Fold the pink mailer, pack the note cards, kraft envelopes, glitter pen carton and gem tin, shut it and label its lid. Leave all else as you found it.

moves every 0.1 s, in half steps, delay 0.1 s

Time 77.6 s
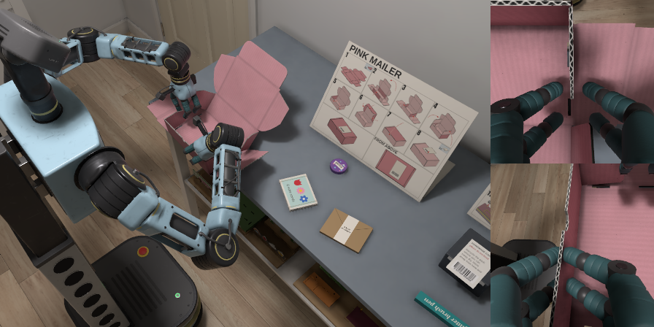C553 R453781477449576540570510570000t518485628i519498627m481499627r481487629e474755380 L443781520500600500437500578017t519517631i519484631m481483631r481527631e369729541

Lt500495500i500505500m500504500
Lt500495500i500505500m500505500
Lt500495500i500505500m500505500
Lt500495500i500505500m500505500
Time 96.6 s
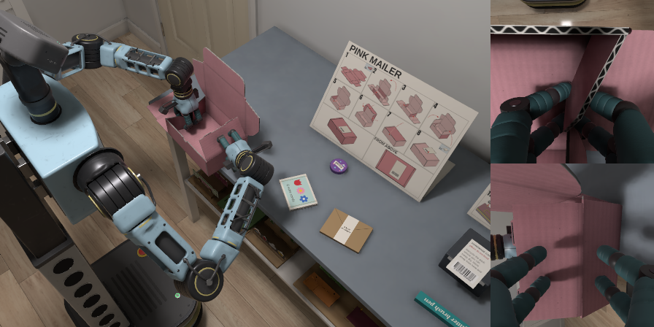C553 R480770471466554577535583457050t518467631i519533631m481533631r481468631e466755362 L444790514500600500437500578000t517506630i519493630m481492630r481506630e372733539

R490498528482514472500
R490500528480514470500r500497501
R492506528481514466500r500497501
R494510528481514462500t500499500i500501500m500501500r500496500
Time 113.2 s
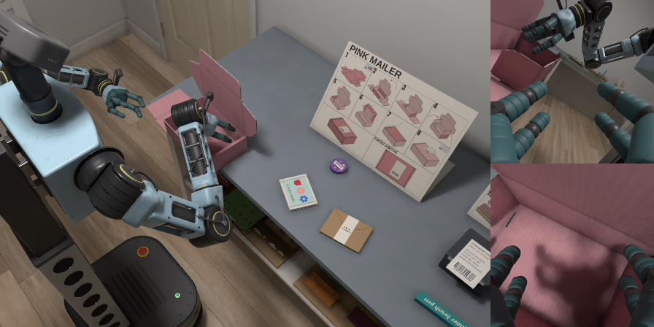C553 R466775492521585549592500461104t519440631i519560631m481560631r481441632e469760397 L399775516571491430440440447050t518533631i519467631m481467631r481533631e306735523

R500528498 L480548498435452537500e456536397
R500528498 L490550496437452537500e464532395
R500528498 L496550496437452537500e470532390
R500528496 L500550496437452537500e476528384
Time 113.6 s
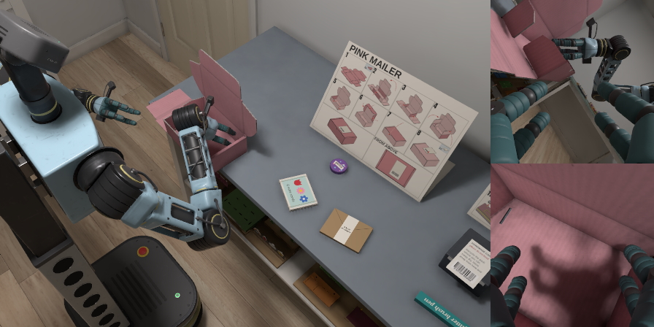C553 R466780493521585549592500461104t519440631i519560631m481560631r481441632e468760396 L395782516589487456468413462050t518533631i519467631m481467631r481533631e297742507

R500528496 L500550496437450535500e484524380
R500528496 L502550498445456531500e494522392
R500528498 L502550500462468523500e507526416
R500528498 L504550500478482514500e519532442
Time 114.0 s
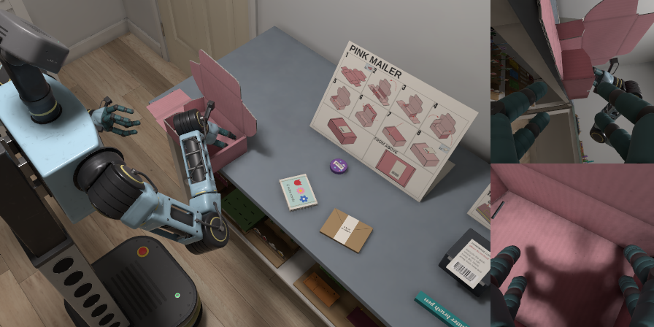C553 R466784492521585549592500461104t519440631i519560631m481560631r481441632e467761394 L396791517599495484493401490050t518533631i519467631m481467631r481533631e294746488

R500528498 L504550502e529538462
R500522498 L508550504e536542475
L510550506e540544479
L512550508e544544483
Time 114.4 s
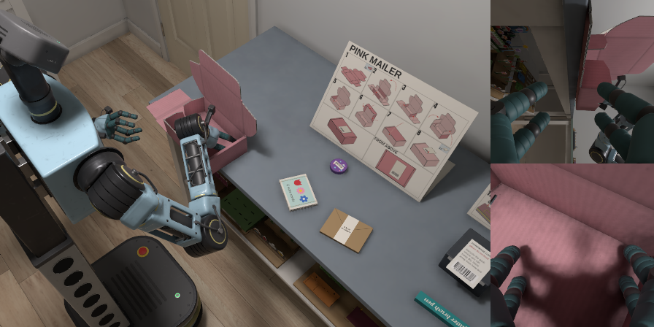C553 R466788492521585549592500461104t519440631i519560631m481560631r481440631e467762393 L396799517600499492499400500050t518533631i519467631m481467631r481533631e298752480

L516548510e546542485
R500512498r500499499 L524538516500500502500e544538497
L538522527
L549506537
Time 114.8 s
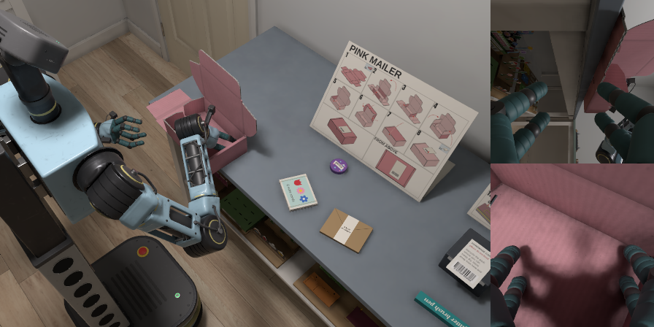C553 R466788492521585549592500461104t519440631i519560631m481560631r481441631e467762393 L399808520600499492499400500050t518533631i519467631m481467631r481533631e308761478

L555498543
L547494537
Rr500498500 L530496522
hold
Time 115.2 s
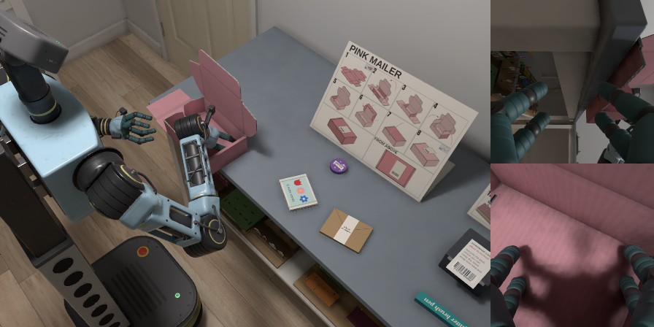C553 R466788492521585549592500460104t519440631i519560631m481560631r481440630e467762393 L407808526600500492500400500050t518533631i519467631m481467631r481533631e312763482

Rr500498501
L502498500
hold
hold
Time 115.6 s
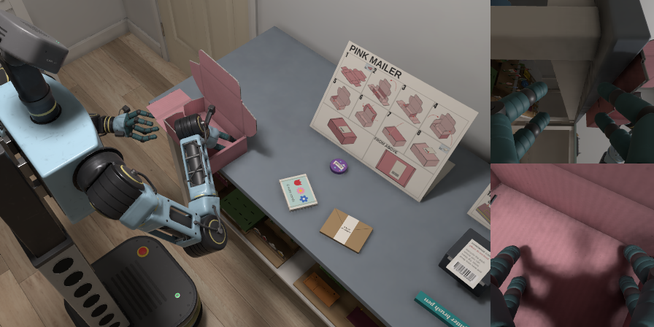C553 R466788492521585549592500461104t519440631i519560631m481560631r481440631e467762393 L408808527600500492500400500050t518533631i519467631m481467631r481533631e313764483

L502496498
L502490498
Rm500500501 L496476502500500506500
Rr500497499 L492462508500500512500
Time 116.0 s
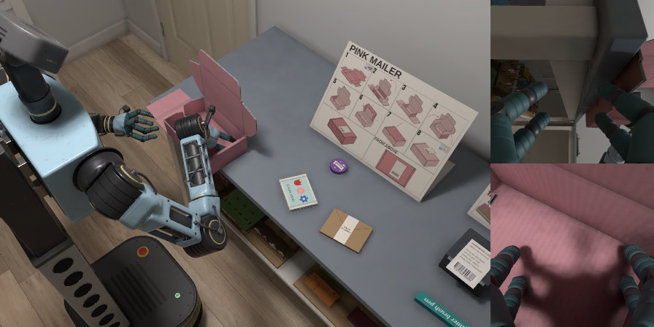C553 R466788492521585549592500461104t519440631i519560631m481560631r481441632e467762393 L408807527600500492500400500050t518533631i519467631m481467631r481533631e312764483

L488452510502500516500
L490446508502502518500
L492444508502512518500
Rr500497499 L496442506502522518500
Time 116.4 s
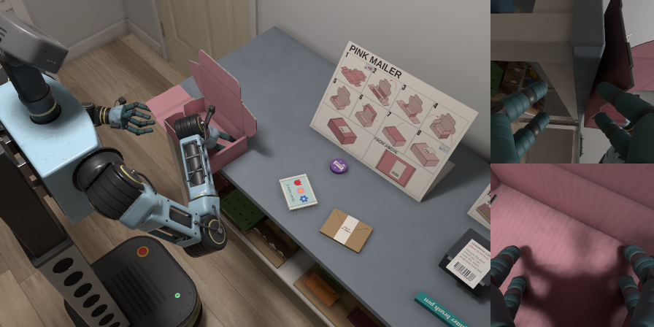C553 R466788492521585549592500460104t519440631i519560631m481560632r481440631e467762393 L406798528599511491511401499049t518532631i519467631m481467631r481533631e303756487

L498440504504530518500
Rm500500499 L502440502504534518500
Rr500497499 L506440498506534518500t500501499e483438590
L510440494506534518500t500502499
